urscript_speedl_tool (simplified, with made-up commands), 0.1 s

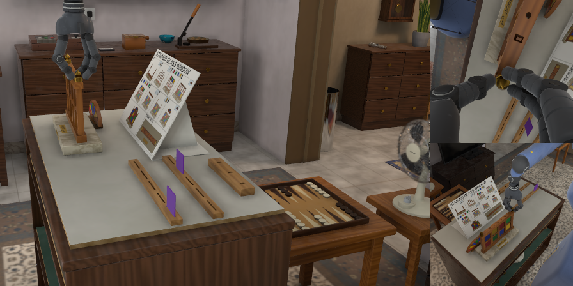R -399 347 1551, 0 100 0, 78 0 62, 13, tips 0 -21 176, 15 10 175, -15 21 178. Base. Camera 610, 1 34 94, 100 -4 0

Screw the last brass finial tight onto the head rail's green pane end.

speedl(in_tool([0.000, 0.000, 0.000, 0.00, 0.00, 0.00]), a=5)
rq_move(209)
set_thumb([0.000, -0.014, -0.005])
set_index([0.000, 0.053, 0.003])
set_middle([0.000, 0.009, 0.000])
set_base([0.000, 0.000, 0.00])
